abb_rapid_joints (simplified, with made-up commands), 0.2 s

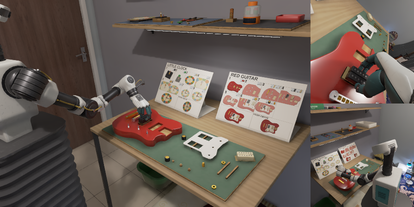R joints 47 -11 50 -43 -103 100, 585 -215 867, -1 0 -100, -15 -99 0, 33, tips 14 22 124, 23 70 125, 6 70 125, -10 43 56, -22 41 51. Torso joints 348. Base. Camera -356 -1018 1504, 72 55 -41, 58 -81 -8
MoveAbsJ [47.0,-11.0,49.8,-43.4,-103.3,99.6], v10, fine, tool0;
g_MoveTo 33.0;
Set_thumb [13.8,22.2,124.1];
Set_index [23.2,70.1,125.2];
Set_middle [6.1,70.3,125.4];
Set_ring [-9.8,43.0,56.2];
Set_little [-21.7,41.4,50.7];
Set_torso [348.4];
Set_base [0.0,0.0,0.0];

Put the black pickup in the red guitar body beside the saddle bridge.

MoveAbsJ [47.2,-11.2,48.5,-44.1,-102.9,100.8], v30, fine, tool0;
g_MoveTo 18.5;
Set_thumb [15.5,39.0,120.1];
Set_index [22.4,61.5,123.4];
Set_middle [5.5,62.0,122.2];
Set_ring [-10.0,42.8,56.0];
Set_little [-21.2,41.0,51.5];
